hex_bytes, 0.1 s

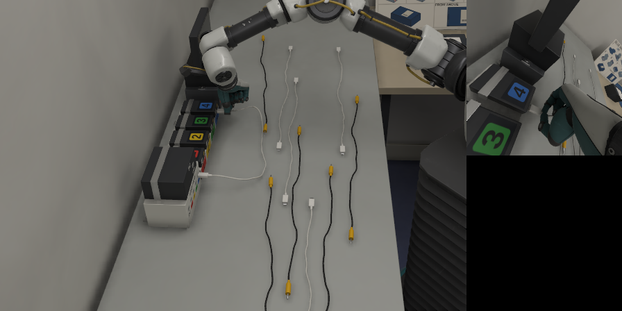R -84 925 1382, -1 100 -8, 25 8 96, 0, tips 17 40 107, 19 52 109, 6 45 63, -10 43 56, -22 41 51. Base. Camera 1815, -5 62 79, 100 8 0

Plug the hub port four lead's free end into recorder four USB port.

80F7FC801800800800FFF800800800800800800800800800800800800800800800800800800
